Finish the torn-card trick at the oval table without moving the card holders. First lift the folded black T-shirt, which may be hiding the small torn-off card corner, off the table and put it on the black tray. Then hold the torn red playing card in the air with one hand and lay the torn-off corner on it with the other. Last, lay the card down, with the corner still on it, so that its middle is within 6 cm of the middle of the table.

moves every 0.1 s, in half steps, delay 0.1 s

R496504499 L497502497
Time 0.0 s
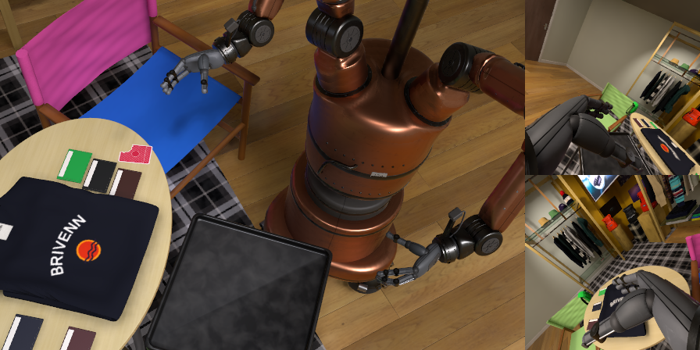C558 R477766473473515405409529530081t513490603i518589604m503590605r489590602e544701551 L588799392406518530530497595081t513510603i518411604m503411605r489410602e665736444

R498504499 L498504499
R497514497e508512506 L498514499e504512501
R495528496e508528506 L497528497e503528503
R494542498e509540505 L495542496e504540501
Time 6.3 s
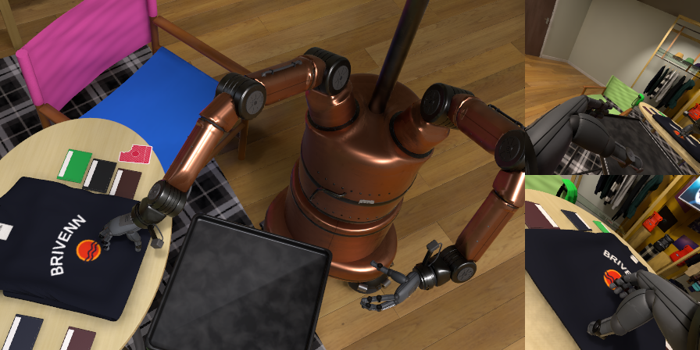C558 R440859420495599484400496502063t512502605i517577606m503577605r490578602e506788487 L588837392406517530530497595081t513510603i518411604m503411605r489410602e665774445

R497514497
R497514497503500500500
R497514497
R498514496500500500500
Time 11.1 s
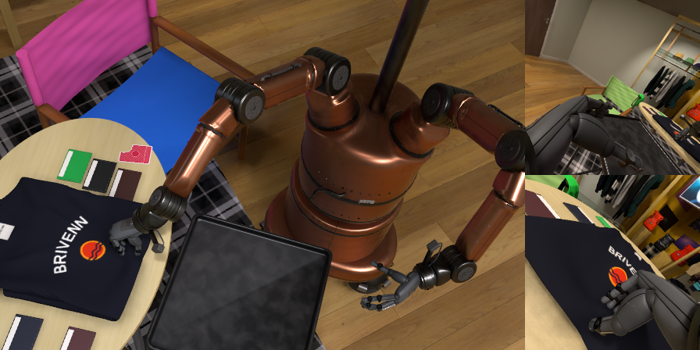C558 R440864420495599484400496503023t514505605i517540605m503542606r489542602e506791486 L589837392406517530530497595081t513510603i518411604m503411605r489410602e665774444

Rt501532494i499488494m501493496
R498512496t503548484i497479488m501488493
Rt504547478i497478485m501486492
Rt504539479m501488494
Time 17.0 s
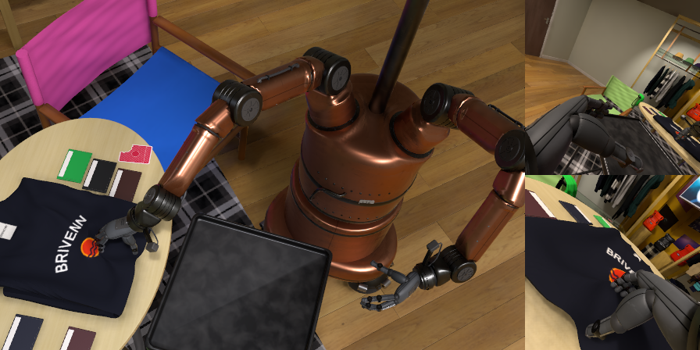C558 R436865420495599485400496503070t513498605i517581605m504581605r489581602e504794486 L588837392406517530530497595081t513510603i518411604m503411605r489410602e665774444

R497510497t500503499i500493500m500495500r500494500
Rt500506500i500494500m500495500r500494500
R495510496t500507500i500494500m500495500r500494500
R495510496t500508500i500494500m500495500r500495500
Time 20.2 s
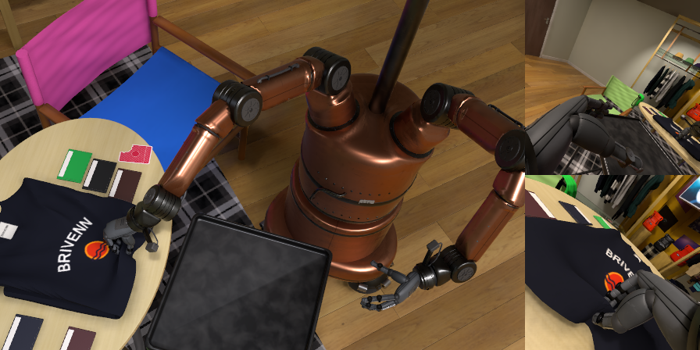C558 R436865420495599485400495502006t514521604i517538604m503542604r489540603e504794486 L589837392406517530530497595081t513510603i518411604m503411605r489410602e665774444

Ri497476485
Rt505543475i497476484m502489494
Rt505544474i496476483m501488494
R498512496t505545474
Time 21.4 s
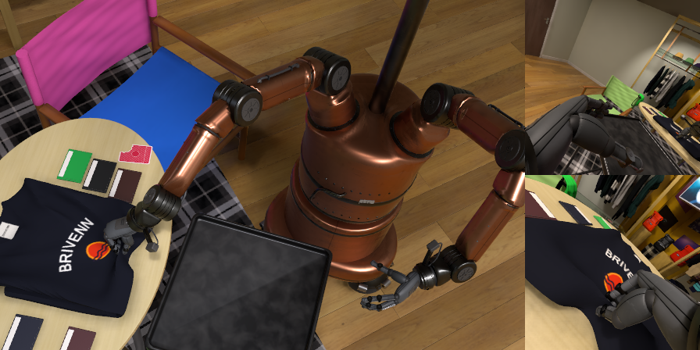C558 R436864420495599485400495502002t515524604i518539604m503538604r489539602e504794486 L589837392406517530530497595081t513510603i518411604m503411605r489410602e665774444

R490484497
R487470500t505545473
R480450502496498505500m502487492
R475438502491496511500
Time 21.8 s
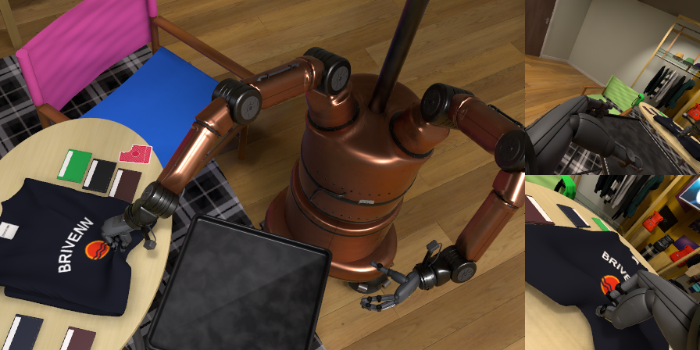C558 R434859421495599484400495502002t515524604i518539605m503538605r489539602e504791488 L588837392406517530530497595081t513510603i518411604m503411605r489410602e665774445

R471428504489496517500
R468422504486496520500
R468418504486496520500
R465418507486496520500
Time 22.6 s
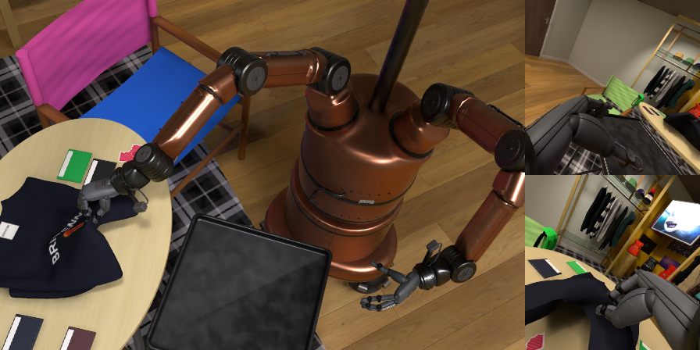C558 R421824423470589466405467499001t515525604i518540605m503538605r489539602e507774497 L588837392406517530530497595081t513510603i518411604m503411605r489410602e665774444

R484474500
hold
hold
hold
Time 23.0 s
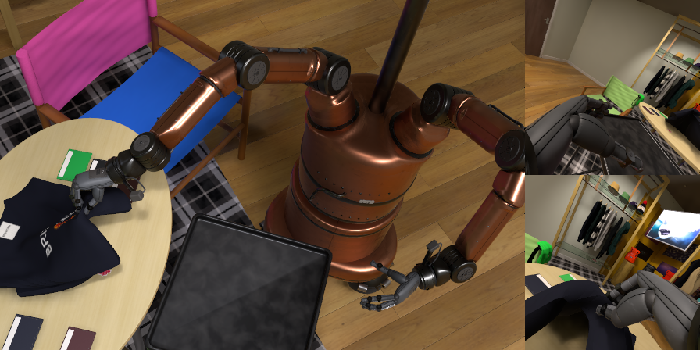C558 R419819424467586462407464499001t515525604i518540605m503538605r489539602e507773498 L588837392406517530530497595081t513510603i518411604m503411605r489410602e665774444

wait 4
R494478498498498506500
R493452499498498512500
R492424501497496516500
R490404499495494519500
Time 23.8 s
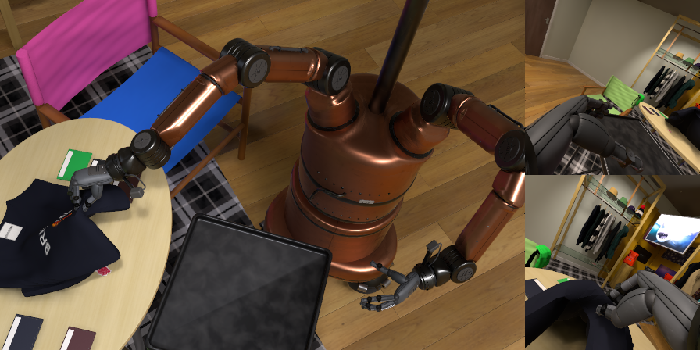C558 R419812424462584461409458499001t515525604i518540605m503538605r489539602e508770499 L588837392406517530530497595081t513510603i518411604m503411605r489410602e665774445

R489394501493494520500
R492394501495494522500
R497394500495494522500
R503394497495494519500
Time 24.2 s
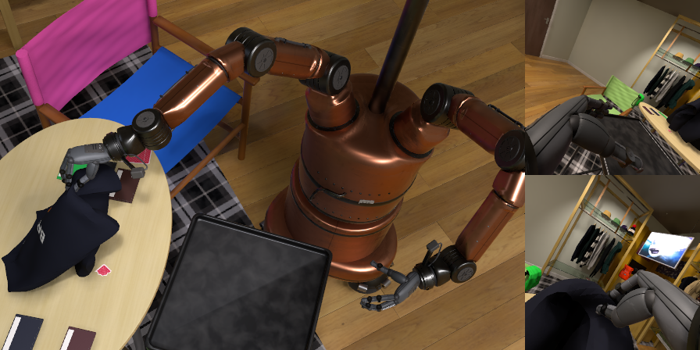C558 R417789424452575456417444496001t516526604i518540605m503538605r489539602e511764503 L588837392406517530530497595081t513510603i518411604m503411605r489410602e665774444

R509394495496492517500
R518396494497492516500i495473482
R532404490497490513500
R548416486497490510500
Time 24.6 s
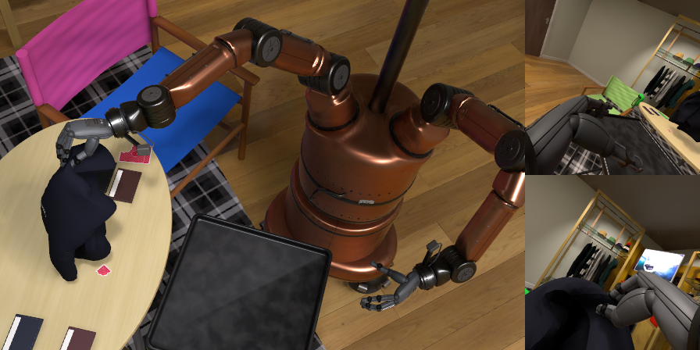C558 R420768424445568451424435494001t516526604i518541605m503539605r489539602e514760505 L588837392406517530530497595081t513510603i518411604m503411605r489410602e665774444

R571442481497490503500
R589468475498490490500
R596490473497490485500
R598502473499490486500
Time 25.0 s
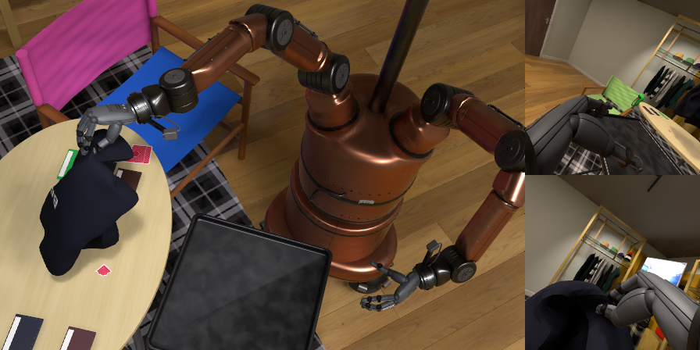C558 R435755420448566446426434490001t516526604i518541605m503539605r489539602e520752510 L588837392406517530530497595081t513510603i518411604m503411605r489410602e665774444

R598506473499490486500
R600508474500490484500
R600510474500490484500
R594516474500490484500
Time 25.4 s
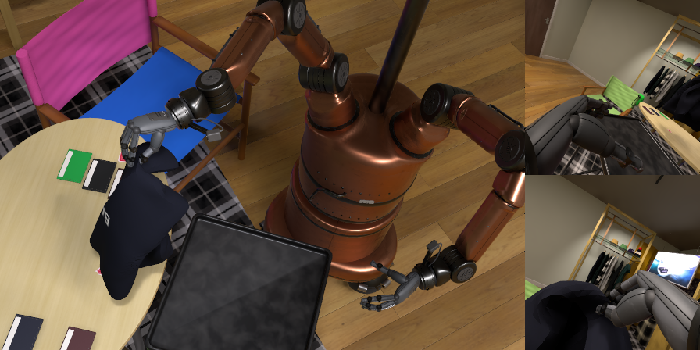C558 R461756414461571441419443484001t516526604i518541605m503538605r489539602e528746516 L588837392406517530530497595081t513510603i518411604m503411605r489410602e665774444

R580538476498490483500
R561560480501492483500
R536578488504494483500
R520588491503494484500
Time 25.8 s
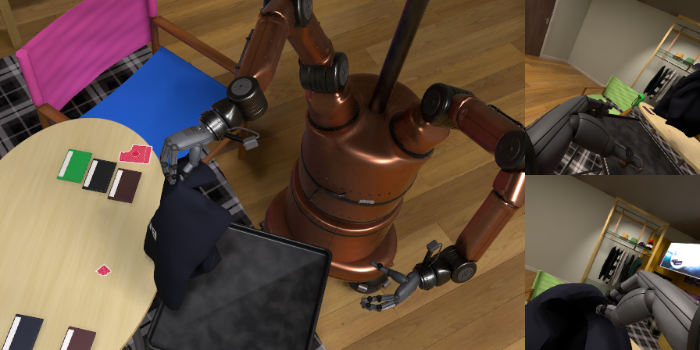C558 R477763410472574439415451479001t516526604i518540605m503538605r489539602e530744518 L588837392406517530530497595081t513510603i518411604m503411605r489410602e665774444

R520588491504494485500
R534584487506494484500
R558568481506492487500
R579556474507488488500
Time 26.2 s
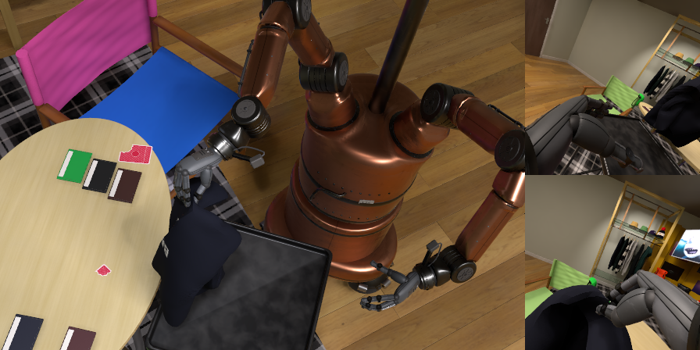C558 R485783408485579441411463473001t516525604i518540605m503538605r489539602e530745516 L588837392406517530530497595081t513510603i518411604m503411605r489410602e665774445

R590548471507486488500
R591546472507488488500
R588550472508488491500
R587554474506488492500e522502471
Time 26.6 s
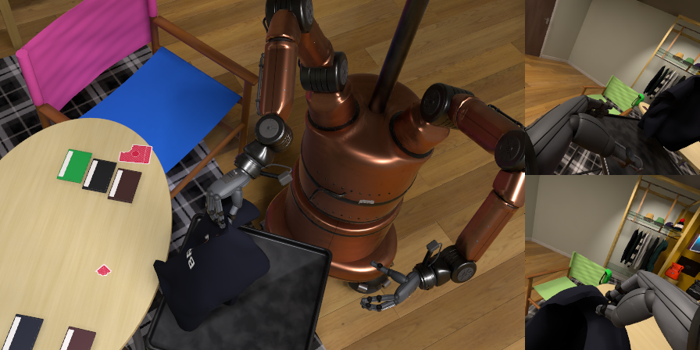C558 R506794402497583445411472464001t516525604i518540605m503538605r489539602e532746511 L588837392406517530530497595081t513510603i518411604m503411605r489410602e665774445

R581560474506490492500
R581564474506490492500
R579568474506492492500
R577570476506492492500
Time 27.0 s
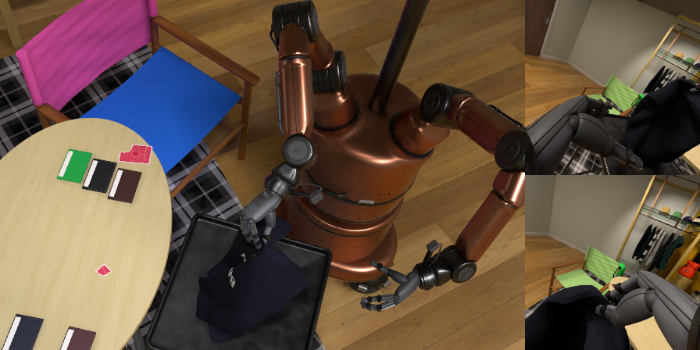C558 R525807397505586449413479456001t516525604i518540605m503538605r489539602e535748503 L588837392406517530530497595081t513510603i518411604m503411605r489410602e665774445

R575574476506490492500
R569578477505490494500
R558586481505492497500
R548594486506494499500
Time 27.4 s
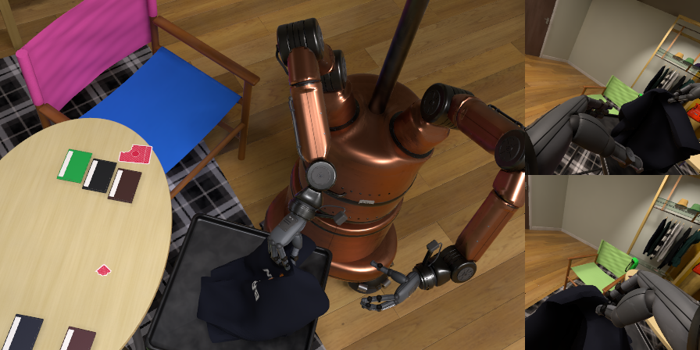C558 R539821393512587453415484450001t516525604i518540605m503538605r489539602e538751495 L588837392406517530530497595081t513510603i518411604m503411605r489410602e665774445

R536600488
R527606489504498501500
R520608491504498501500
R516606493503498503500
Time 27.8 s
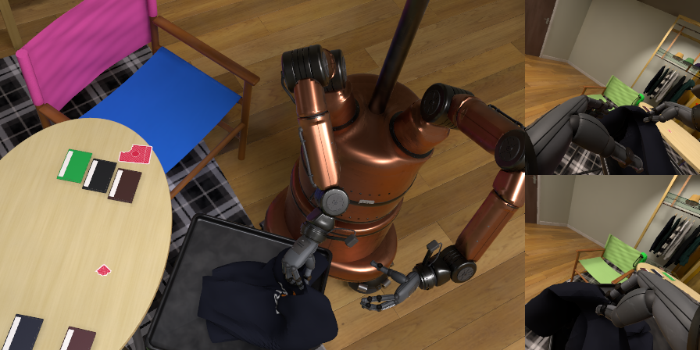C558 R549845390513589457417486446001t516525604i518540605m503538605r489539602e542763479 L588837392406517530530497595081t513510603i518411604m503411605r489410602e665774445

R511594496503498503500
R505582497
R500572497503500500500
R497568497
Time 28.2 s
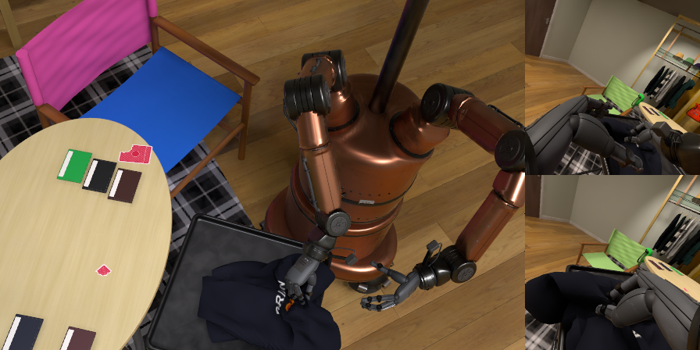C558 R552862390512590458418485445001t516525604i518540605m503538605r489539602e543771472 L588837392406517530530497595081t513510603i518411604m503411605r489410602e665774445

R498554499502500501500
R497540500
R497524500e499514492
hold
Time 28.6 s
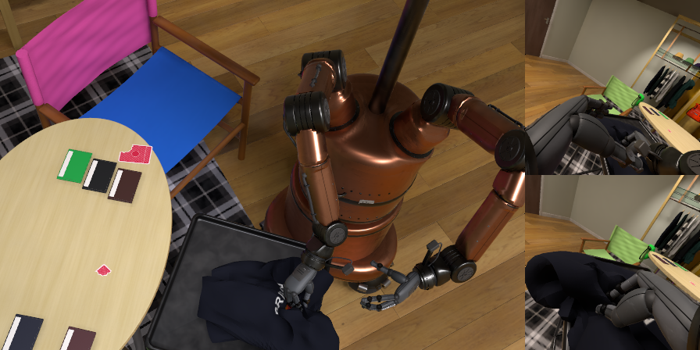C558 R552873390511590459418485445001t516525604i518540605m503538605r489538602e543778467 L589837393406517530530497595081t513510603i518411604m503411605r489410602e665774445

hold
hold
hold
hold
R493494502
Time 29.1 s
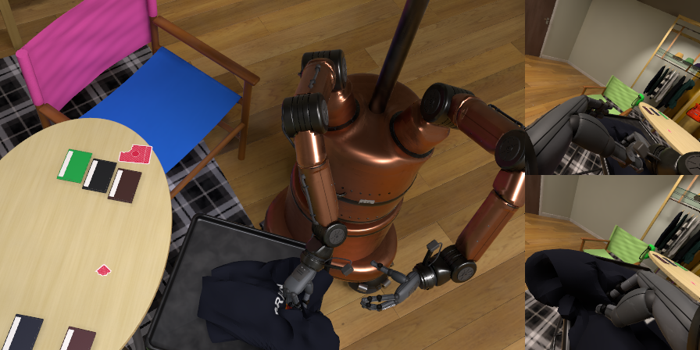C558 R552873390511590459418485445001t517525604i518540605m503538605r490537601e543779467 L588837392406517530530497595081t513510603i518411604m503411605r489410602e665774444

R486476504
R474458507
R463446510
R448456519501504498500
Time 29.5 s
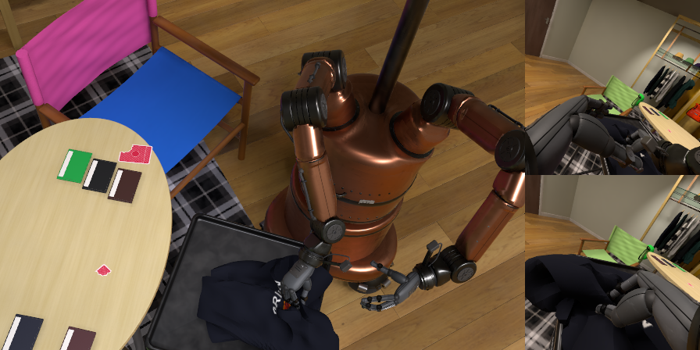C558 R548867391511591459418485445001t516525604i518540605m503538605r489538602e540772472 L588837392406517530530497595081t513510603i518411604m503411605r489410602e665774444

R435480524501506498500
R429500526501508498500
R431512526501506498500i495473483
R448528519500504500500
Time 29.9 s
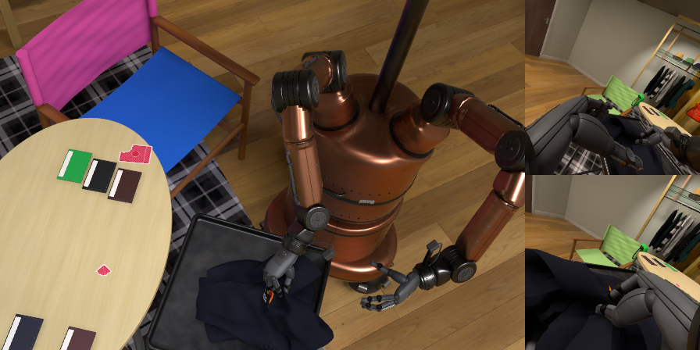C558 R535863396510591459415487449001t516525604i518540605m503538605r489538602e534768478 L588837392406517530530497595081t513510603i518411604m503411605r489410602e665774444

R464542512
R478540508t504545472
R486530504
R493518502
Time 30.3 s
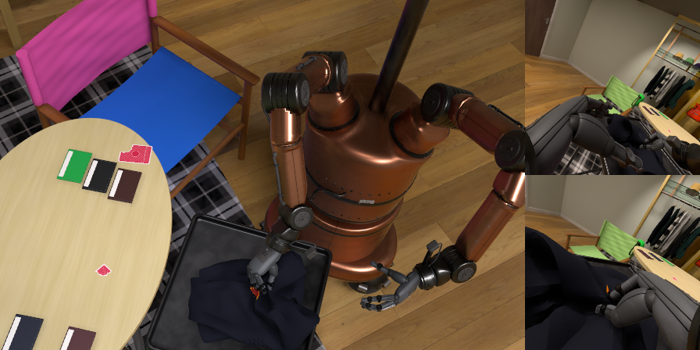C558 R528869399510591459415486450001t516525604i518540605m503538605r489538602e530772476 L588837392406517530530497595081t513510603i518411604m503411605r489410602e665773444

hold
hold
hold
R497504497
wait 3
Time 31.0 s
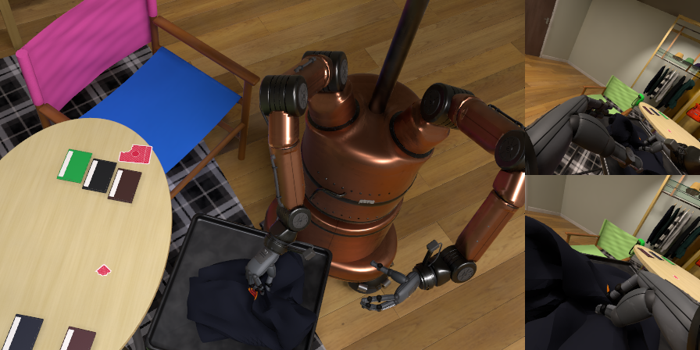C558 R528871399510591459414486450001t516525604i518540605m503538605r489538602e530773476 L588837392406517530530497595081t513510603i518411604m503411605r489410602e665774444

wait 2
R496502499t503542475i496477485m502490493r500502501
R493500499t499522494i499498499m500509502r498519505
R492500501t496484503i501532504m499538504r497539504
R492498501t496466500i500543501m499546501r498545500
R493494499t496457497i499542497m501539499r502535496
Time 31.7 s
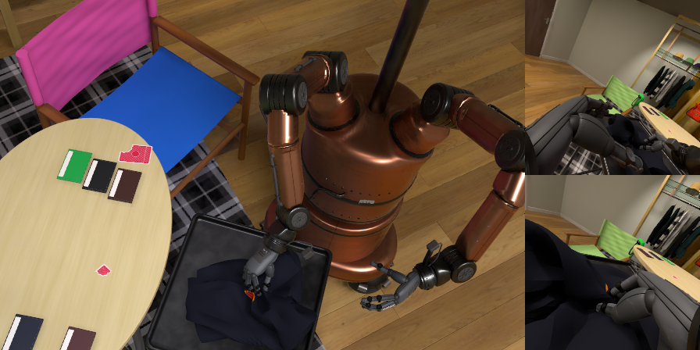C558 R527870400510591459414486450037t514516607i519564609m502567609r486571607e530772477 L588837392406517530530497595081t513510603i518411604m503411605r489410602e665774444

R494488501t498462491i499527495m502522496r504517496
R496474499t498474490i499512496m501512496r503509497
R493460499t499484492i500505498m500505498r501504499
R489446501t500503501r500502499
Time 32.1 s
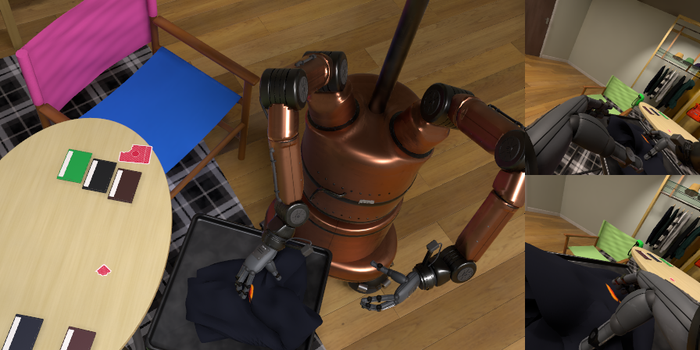C558 R526864400509591459414486450081t512477598i517589604m503590605r490590602e530768480 L588837392406517530530497595081t513510603i518411604m503411605r489410602e665773444

R482434503502498504500t500511505m500499500
R469434503503494515500t501512506e509458536
R458442504504492524500e506468531
R458454504505494522500t500503501
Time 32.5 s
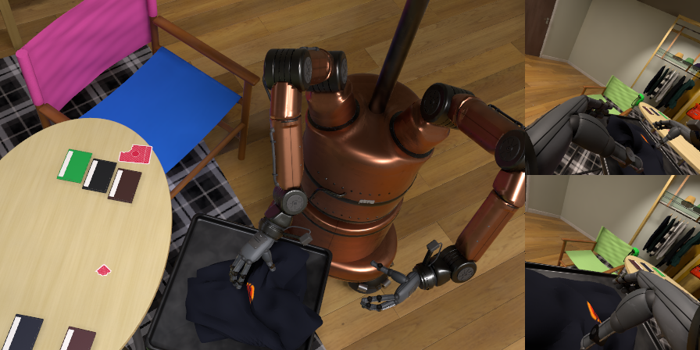C558 R520850401502592461418479447081t513488603i517590604m503590605r490590602e531760487 L588837392406517530530497595081t513510603i518411604m503411605r489410602e665774444

R468466504503494518500
R480482502
hold
hold
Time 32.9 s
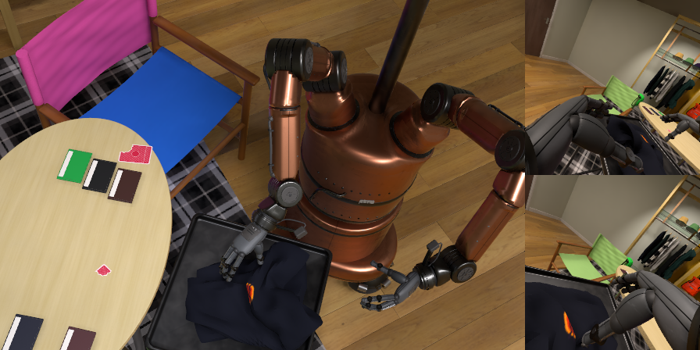C558 R515845402495592462422473444081t513489603i517590604m503589605r490590602e531758490 L588837392406517530530497595081t513510603i518411604m503411605r489410602e665774444

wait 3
R498504499
R498504499502500501500
R498504499
R498504499500500500500
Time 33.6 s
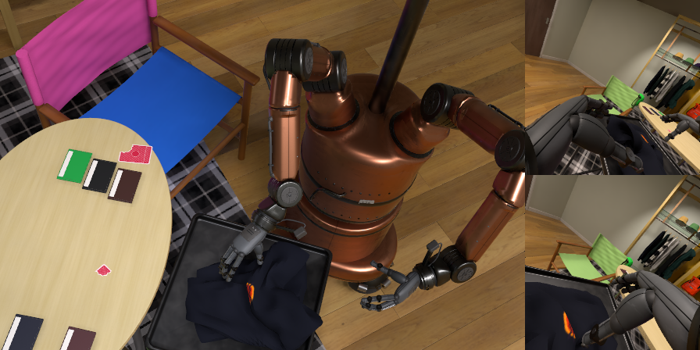C558 R515845402495593462422473444081t513489603i517590604m503589605r490590602e532758489 L588837392406517530530497595081t513510603i518411604m503411605r489410602e665773444

hold
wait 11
Rt503504501i500497501
Rt520519500i500490502
Rt522519500i501480504
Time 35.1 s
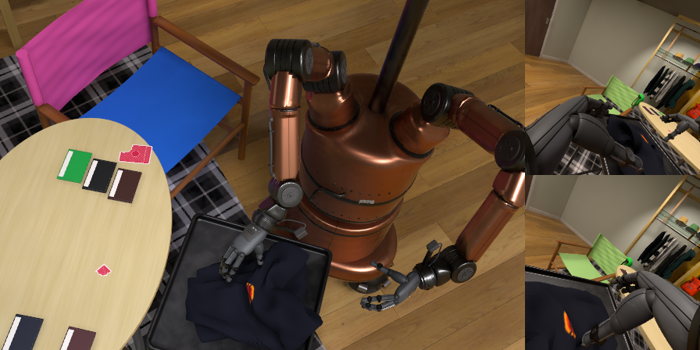C558 R515845402495592462422473444081t514491604i517588604m503589605r490590602e532758489 L588837392406517530530497595081t513510603i518411604m503411605r489410602e665774444

Rt520515498i502480502
Rt514507497i501482501
Rt512503497i500483500
Rt511502497i499486500
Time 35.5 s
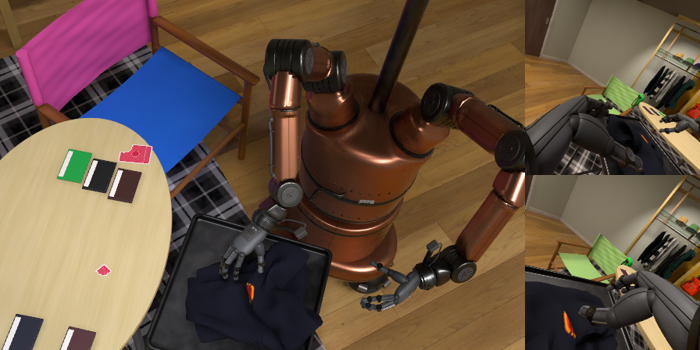C558 R515845402495592462422473444058t537508603i519567607m503589605r490590602e532758489 L588837392406517530530497595081t513510603i518411604m503411605r489410602e665774444

Rt510501497i499486499
Rt510501496i499490498
Rt510501495
Rt510501495
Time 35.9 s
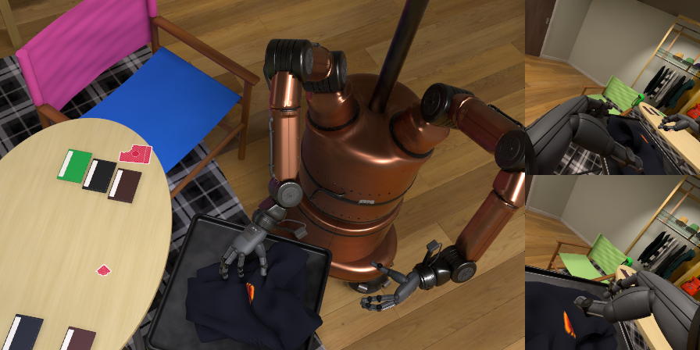C558 R515845402495592462422473444047t550510599i518551606m503589605r490590602e532758489 L588837392406517530530497595081t513510603i518411604m503411605r489410602e665774444

Rt511502494
R493502499t511502493
R473502501502500504500t511503493
R446502502504502508500t511503492
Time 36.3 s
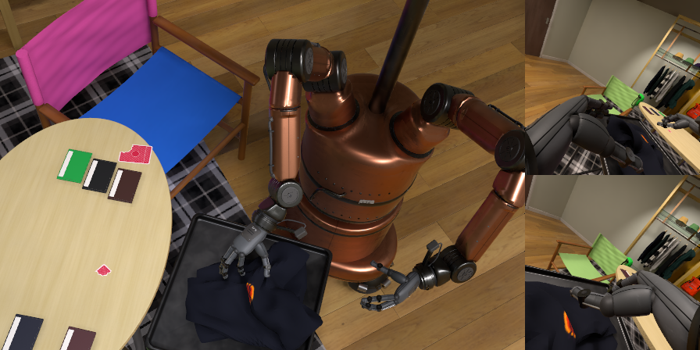C558 R515845402495592462422473444044t563512592i518548605m503589605r490590602e532758490 L588837392406517530530497595081t513510603i518411604m503411605r489410602e665774444

R420504506507502511500t511504491
R401502506510502513500t510504491
R390502507510504516500t509504490
R391504508509504518500t509505490
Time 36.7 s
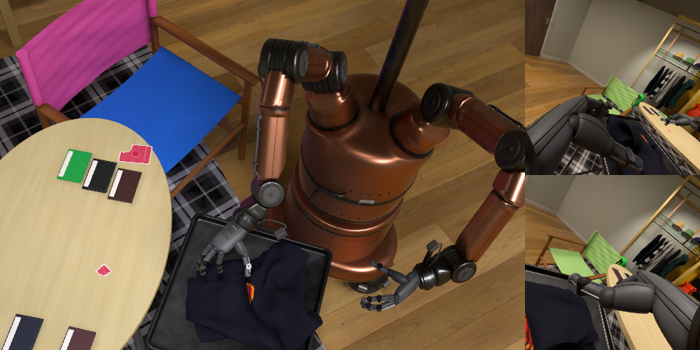C558 R496845403485593468424468444040t578517580i518548605m503589605r490590602e528760490 L588837392406517530530497595081t513510603i518411604m503411605r489410602e665773444

R391504508510502516500t508505489
R393504507510502516500t508505488
R390504507509502518500t508507485
R393510507508502515500t508507484
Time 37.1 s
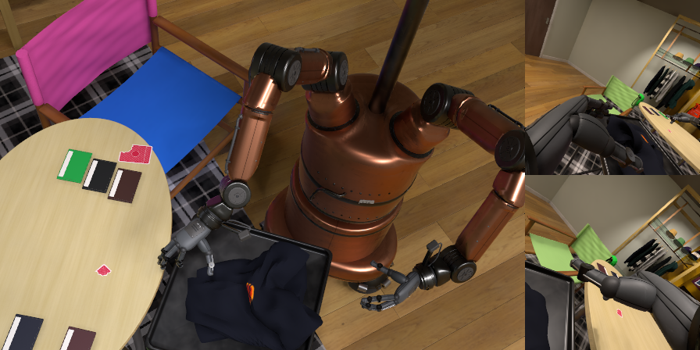C558 R475845405474593474426464443034t587522569i518548605m503589605r490590602e524764488 L588837392406517530530497595081t513510603i518411604m503411605r489410602e665773444

R396518507507502514500t506507485
R401526506505502509500t505507486
R410536505502502504500t503506488e463546495
R414542506
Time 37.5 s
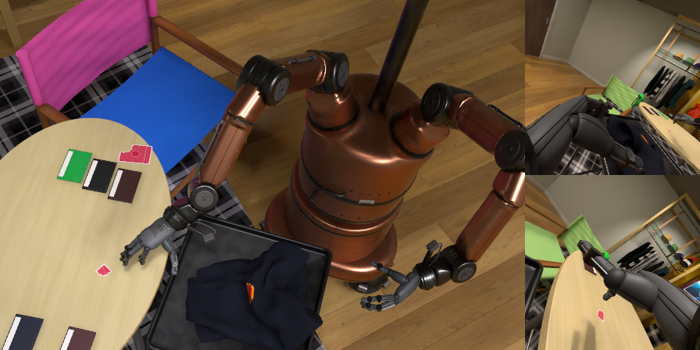C558 R451849407465591480429460442025t596531548i518548605m503589605r490590602e516776485 L588837392406517530530497595081t513510603i518411604m503411605r489410602e665773444

R417546506
R424546504
R438540503
R457528501
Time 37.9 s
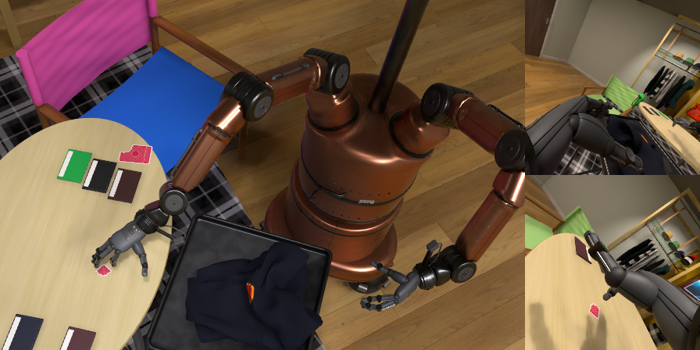C558 R434858409465591480429460442022t597534542i518548605m503589605r490590602e509789483 L588837392406517530530497595081t513510603i518411604m503411605r489410602e665773444

R477514499
hold
hold
R497504497
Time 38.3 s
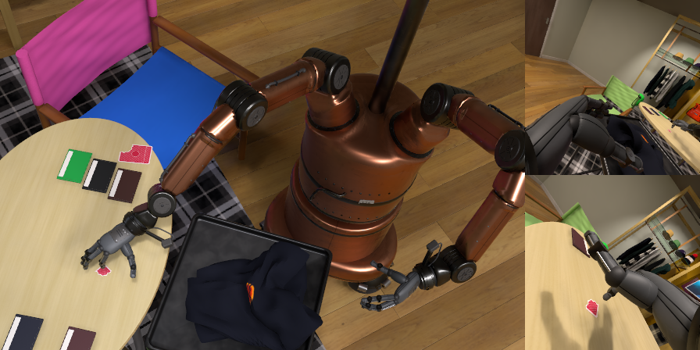C558 R430861410464591479429459442022t597534542i518548605m503589605r490590602e508792483 L588837392406517530530497595081t513510603i518411604m503411605r489410602e665773444

hold
hold
R495504496
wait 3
R494514501494500510500
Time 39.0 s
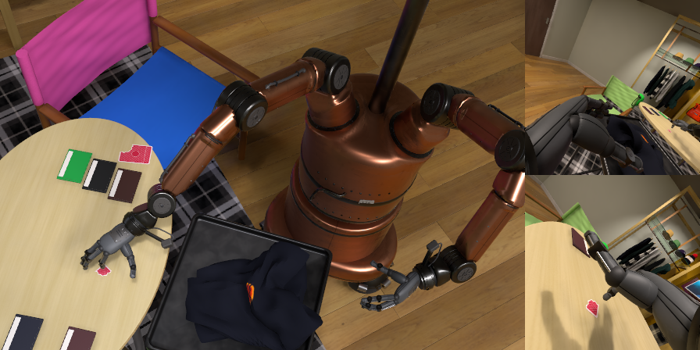C558 R430861409464591479429459442022t597534542i518548605m503589605r490590602e508792483 L588837392406517530530497595081t513510603i518411604m503411605r489410602e665774444

R496520502486500520500
R496518499479500525500
R498516499479500525500
R498518499482498521500
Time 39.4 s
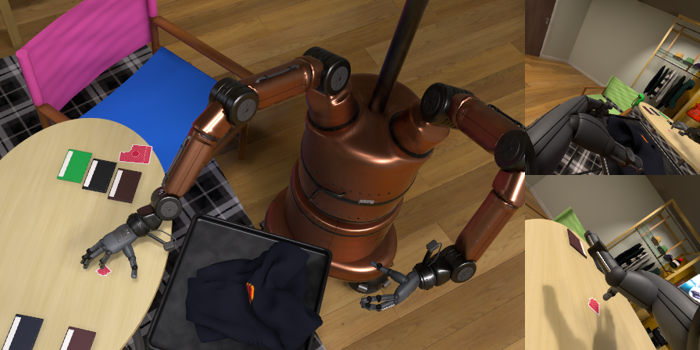C558 R429863410454584472435446447022t597534542i518548605m503589605r490590602e502795488 L588837392406517530530497595081t513510603i518411604m503411605r489410602e665774444

R497518500486498517500
R496512499492500509500
hold
hold
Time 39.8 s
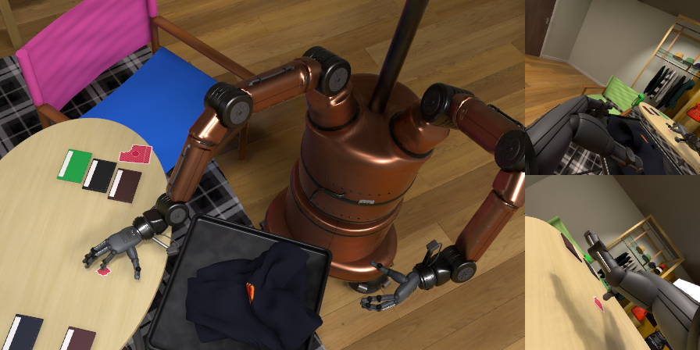C558 R429865410444574463442433453022t597534542i518548605m503589605r490590602e499801490 L588837392406517530530497595081t513510603i518411604m503411605r489410602e665774444

hold
hold
R498508499
R498512499
R496514499
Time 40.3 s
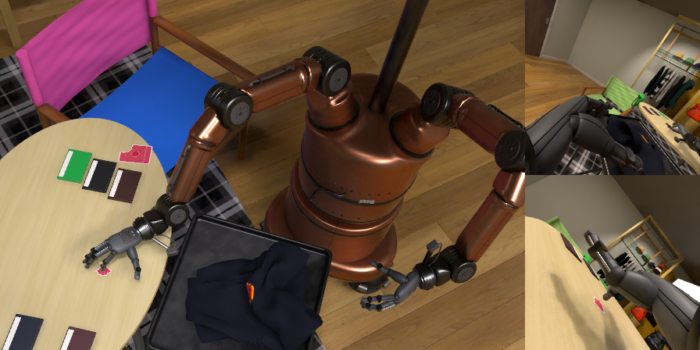C558 R430866410444574463442433453022t597534542i518548605m503589605r490590602e499801489 L588837392406517530530497595081t513510603i518411604m503411605r489410602e665774444

R496514499
R496514499
R497512497
R498512499
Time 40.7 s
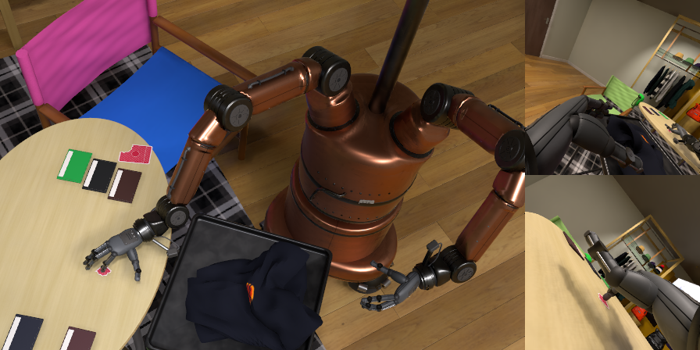C558 R429868410444574463442433453022t597534542i518548605m503589605r490590602e499803489 L588837392406517530530497595081t513510603i518411604m503411605r489410602e665774444

R498514499
R497518500i500499500
R497502497i500497499
Ri500495499
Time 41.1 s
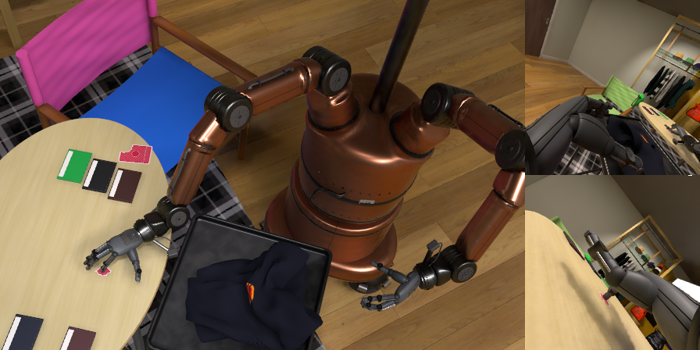C558 R430868410444574463443433453023t597534542i518549606m503589605r490590602e499803489 L589837392406517530530497595081t513510603i518411604m503411605r489410602e665774444

R495504496i500496499
Ri500499500
hold
Ri500501500
R496508499
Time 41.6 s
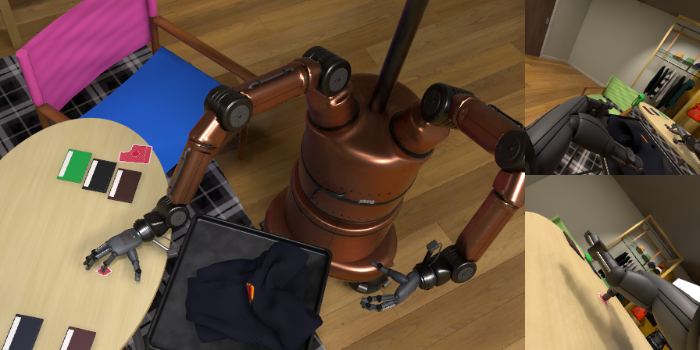C558 R429868410444574463443433453022t597534542i518548605m503589605r490590602e499803489 L588837392406517530530497595081t513510603i518411604m503411605r489410602e665774444

R496510499
R497512497i500499500
Ri500498499
Ri500496499
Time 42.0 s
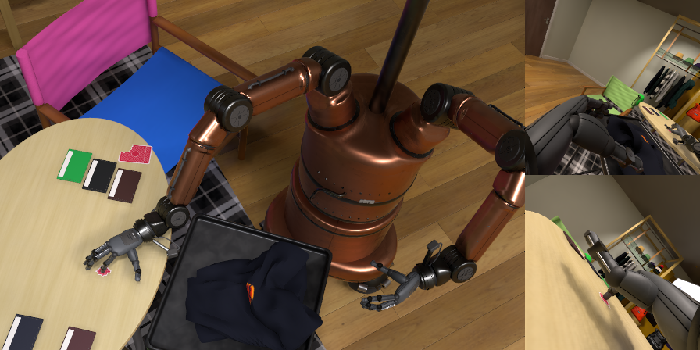C558 R429868410444574463443433453022t597534542i518549605m503589605r490590602e499804489 L588837392406517530530497595081t513510603i518411604m503411605r489410602e665774444

Ri500495499
Ri499493498
R500510503i499493498
R505512512i499492498
R514512530i500491497
R524510546
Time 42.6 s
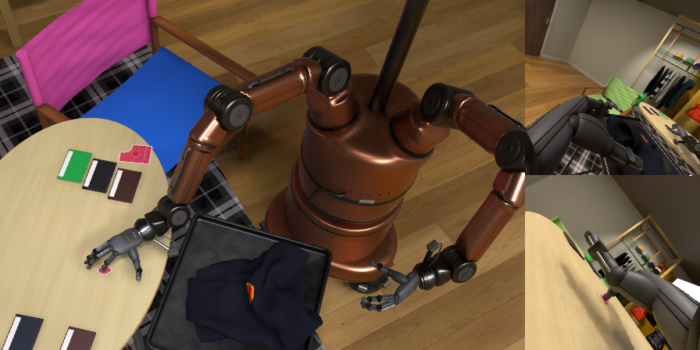C558 R431868412443574463443433453022t597534542i517549606m503589605r490590602e499801491 L589837392406517530530497595081t513510603i518411604m503411605r489410602e665774444

R531512557i500490495
R532512561
R531512560i499492496
R531514560i499494497
